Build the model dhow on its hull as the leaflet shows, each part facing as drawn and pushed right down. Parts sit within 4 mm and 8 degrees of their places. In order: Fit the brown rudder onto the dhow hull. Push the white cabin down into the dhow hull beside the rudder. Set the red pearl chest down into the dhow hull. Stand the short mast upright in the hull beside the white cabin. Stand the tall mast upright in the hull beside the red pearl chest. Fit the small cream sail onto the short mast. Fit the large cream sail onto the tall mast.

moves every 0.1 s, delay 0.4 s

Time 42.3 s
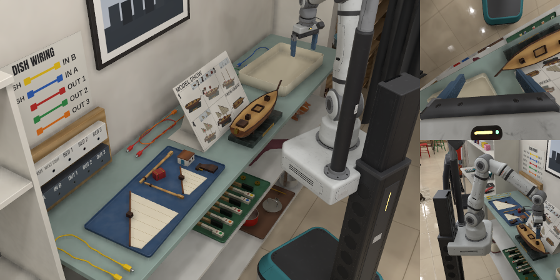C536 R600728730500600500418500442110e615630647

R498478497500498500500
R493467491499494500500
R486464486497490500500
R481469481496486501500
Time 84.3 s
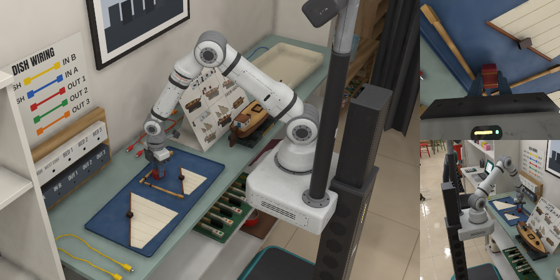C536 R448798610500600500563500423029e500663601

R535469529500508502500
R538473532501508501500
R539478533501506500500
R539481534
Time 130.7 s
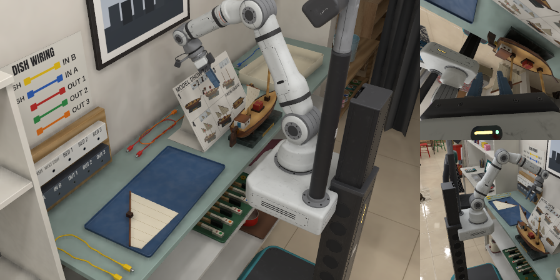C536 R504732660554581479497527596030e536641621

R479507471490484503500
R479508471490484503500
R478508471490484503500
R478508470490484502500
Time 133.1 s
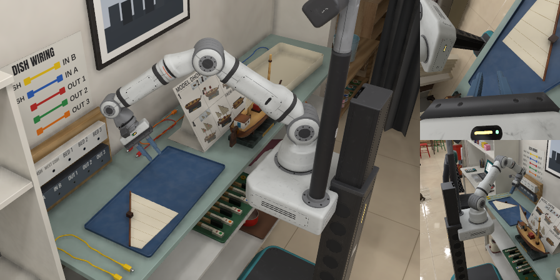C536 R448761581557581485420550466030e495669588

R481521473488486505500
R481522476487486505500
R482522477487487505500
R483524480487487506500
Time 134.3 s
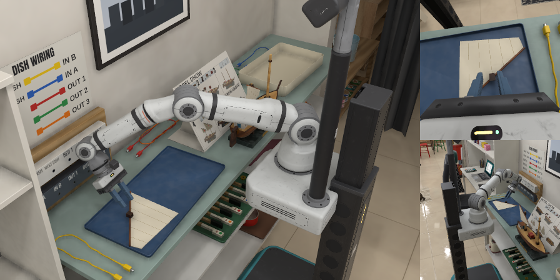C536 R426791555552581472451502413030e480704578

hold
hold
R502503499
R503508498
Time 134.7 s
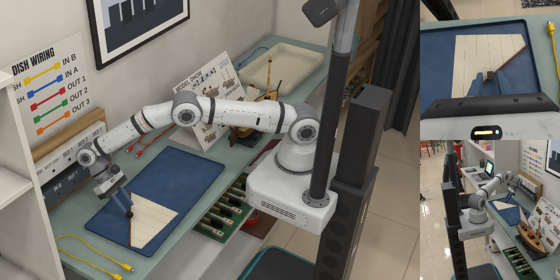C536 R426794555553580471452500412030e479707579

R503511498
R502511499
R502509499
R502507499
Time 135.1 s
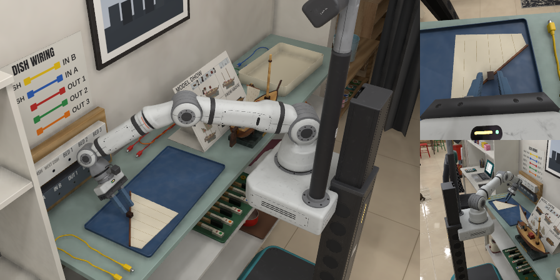C536 R427796555553580471452500412030e479707579

R502505499
R501504499
hold
hold
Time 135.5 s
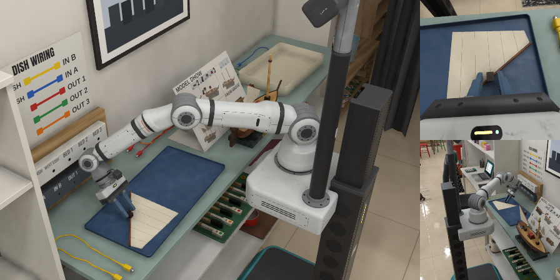C536 R428800554553580471452500412030e478709578

R501500500500500500470
hold
hold
hold
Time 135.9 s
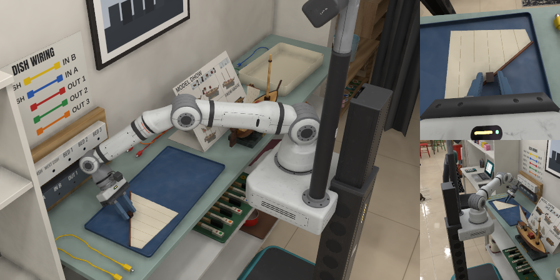C536 R428801554553580471452500412030e478710578

hold
hold
R500499500
R500493500
R501484500
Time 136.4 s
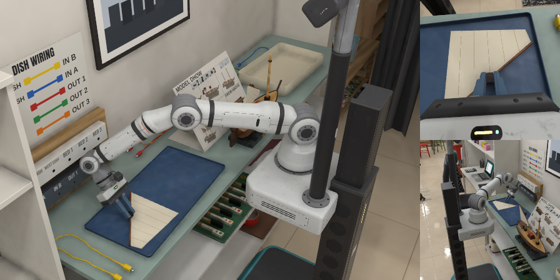C536 R428801554553580471452500412015e478710578

R505474502501502500500
R511466503503504498500
R520462507506507496500
R529461512509510494500
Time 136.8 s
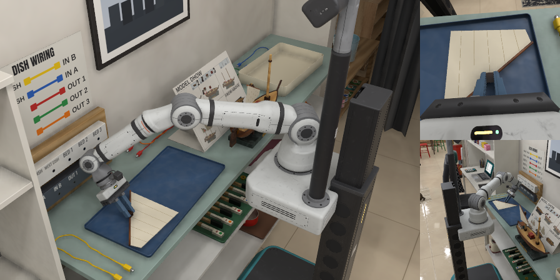C536 R428800554553580471452500412015e479709578

R533464516511512493500
R534469517512513493500
R534473518512513493500
R535474520512513492500
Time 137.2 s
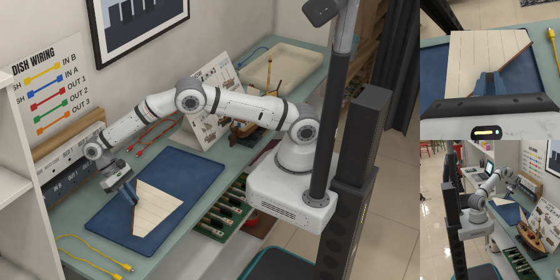C536 R434786556553580472445507417015e482695579

R536474523512514492500
R537475524512514493500
R538475526512513493500
R538476527512513492500
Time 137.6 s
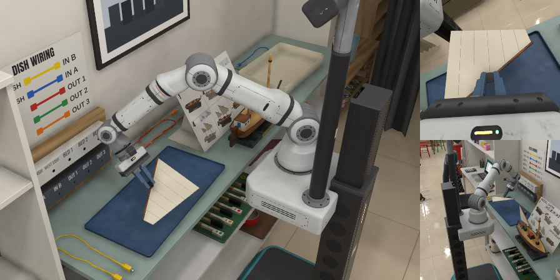C536 R451771565556579475431529434015e493671583

R538477529512514492500
R539477530512514492500
R540477531512513492500
R539478532513513492500
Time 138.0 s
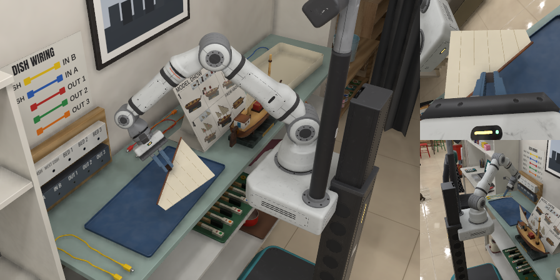C536 R467761575559577477423545455015e504658588

R538479533513514493500
R539479534512514493500
R539479535512513492500
R538479536512513492500
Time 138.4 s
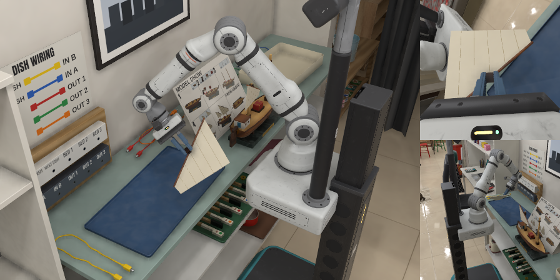C536 R483752588563575478422560481015e516647594

R538480536512513492500
R538480537512513493500
R537481538512513493500
R537481539512514492500
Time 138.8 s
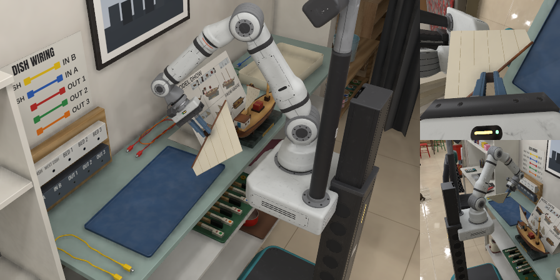C536 R500743603565572478427568508015e529639599

R536482540512514492500
R536483540512513492500
R535483540512513492500
R534483541512513492500
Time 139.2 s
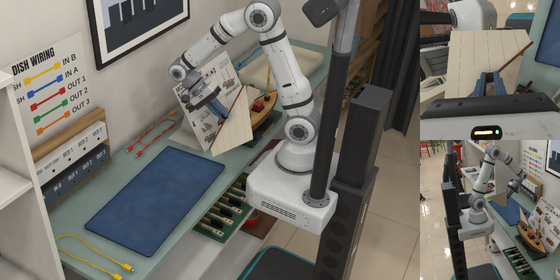C536 R516735618568569476439571533015e541635604

R533484542513513493500
R533485542513513493500
R533485542512513492500
R531486543512513492500
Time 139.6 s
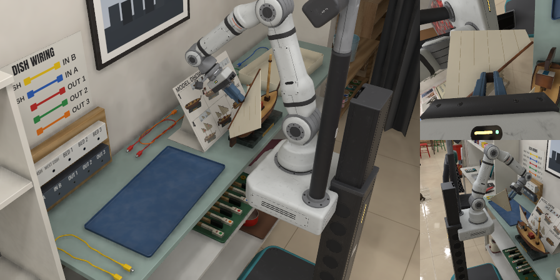C536 R531728635570566474455569556015e549633608

R530487544512513492500
R529487543512513492500
R528488543512513493500
R526489544512513493500
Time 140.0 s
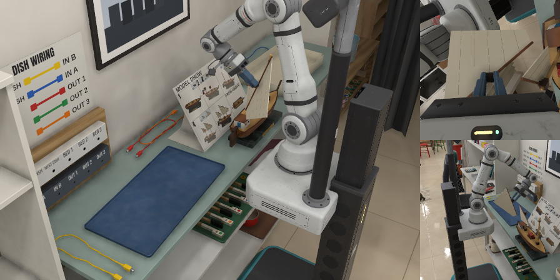C536 R545722652571564471476561575015e554632612

R525491544512513492500
R523492544512513492500
R520493543513514492500
R518494542513514493500
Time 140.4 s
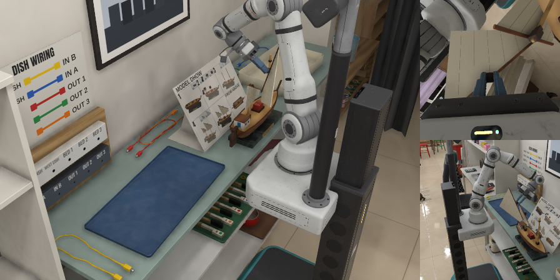C536 R557717670571562467498549587015e557634620

R515496541512513493500
R513498540512513493500
R509500539512513492500
R505502538512513492500
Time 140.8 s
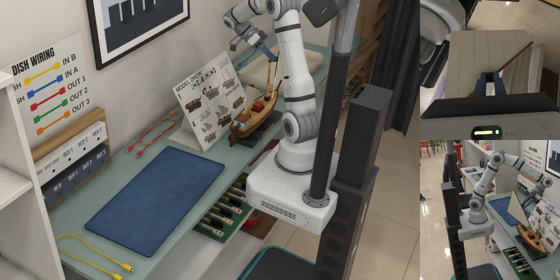C536 R565714688570561464521531593015e557639632

R498506536511512493500
R493510533509511495500
R489513526506507496500
R487513517504504498500
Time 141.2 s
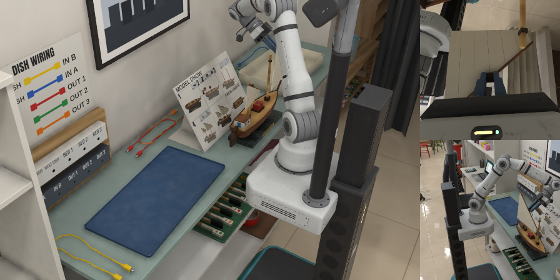C536 R569713702569560461539514591015e557644642

R490508507502501499500
R496502502
hold
hold
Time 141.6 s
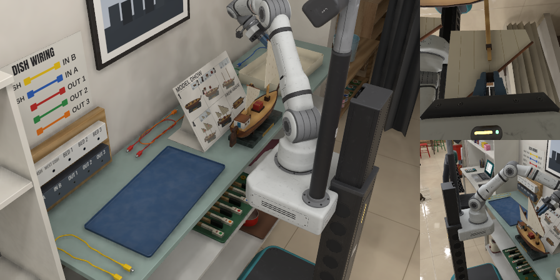C536 R565718716568560458552500585015e553657656

hold
R500501500
R499503501
R499505501499501501500
R499505501
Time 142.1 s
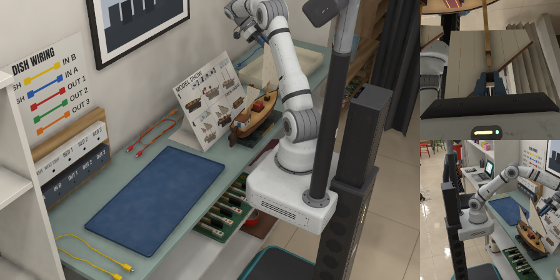C536 R564719716568560458552500585015e553657656

R499504500
R499504500
R500505500
R500505500
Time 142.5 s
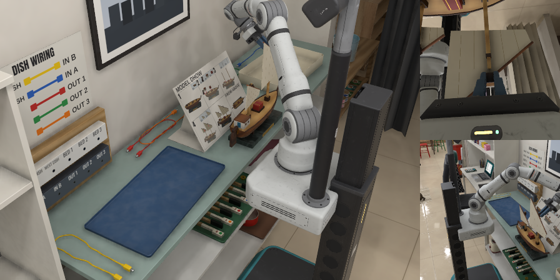C536 R564721717567560457553501585015e553659657

R500505500
R500505500
R500505500
R501505500
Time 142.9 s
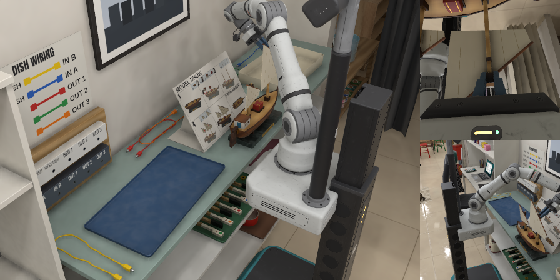C536 R563723717567560457553501585015e552659658

R500505499
R500505499
R500505500
R500505500
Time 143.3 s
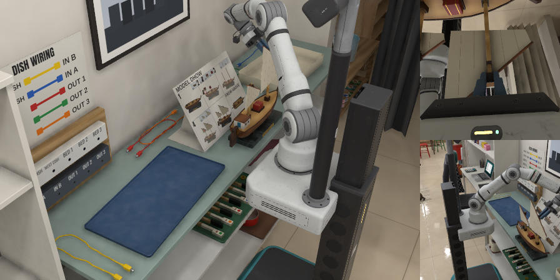C536 R563725717567560457553501585015e552660658

R500505500
R500505500
R500505500
R500505500
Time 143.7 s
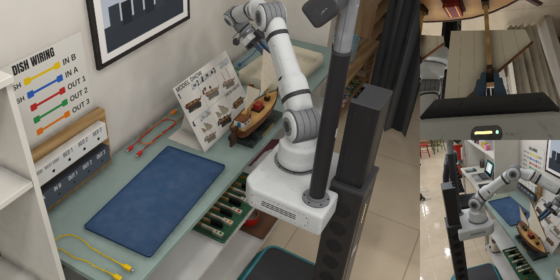C536 R563728717567560457553501585015e552660659

hold
hold
hold
R500500500500500500500
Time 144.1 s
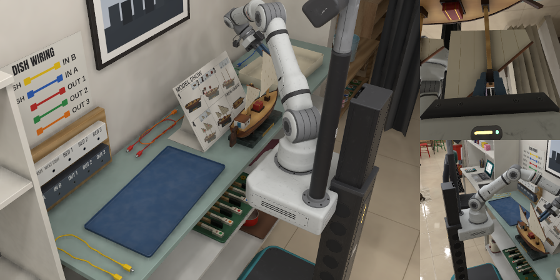C536 R563729717567560457553501585015e552661659

hold
hold
hold
R500500500500500500510
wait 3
R500499500
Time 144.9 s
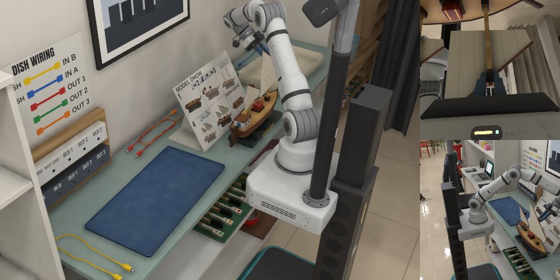C536 R563729717568560457553500585015e551661659

R497496502
R494493504500500501500
R491488505
R491484506501500501520
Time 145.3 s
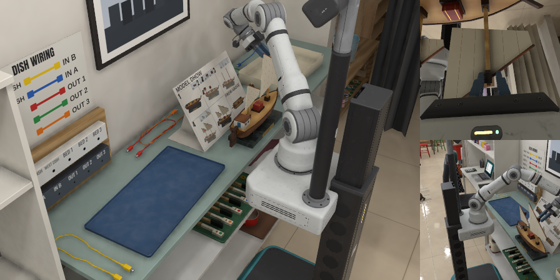C536 R563729717568560457553500585025e551661659

R491480506503500503500
R491476505504500507500
R492472504505500509500
R494470504506500510500
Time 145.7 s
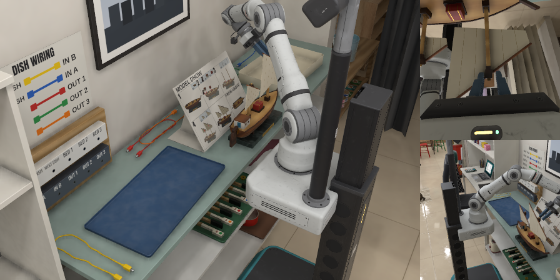C536 R560725719567561458553501585025e550662660

R496471503506500510500
R498473502506500508500
R499477501504500506500
R499481501503500505500
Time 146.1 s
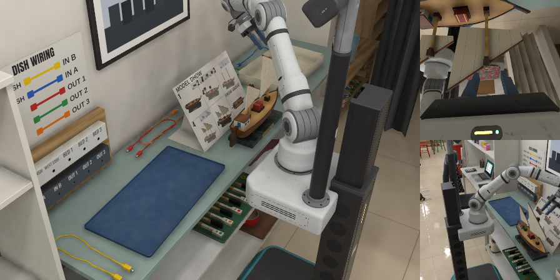C536 R556713721559572463553501585045e552657656

R499486501
R500490500
R500495500500500500500
hold
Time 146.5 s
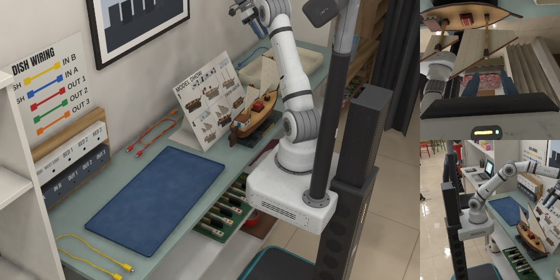C536 R556703721551580468553500585045e555653652

hold
hold
hold
hold
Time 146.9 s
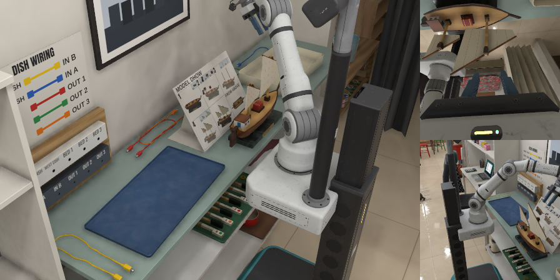C536 R556701721551580468553500585045e555653652

hold
hold
hold
hold
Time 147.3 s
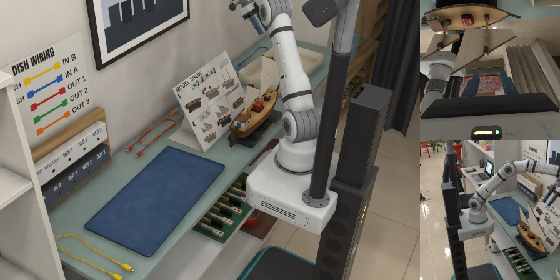C536 R556701721551580468553500585045e555653652

hold
hold
hold
hold
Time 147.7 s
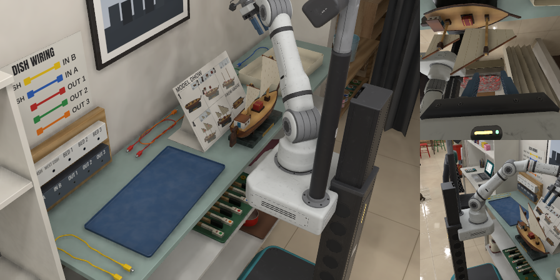C536 R556701721551580468553500585045e555653652

done
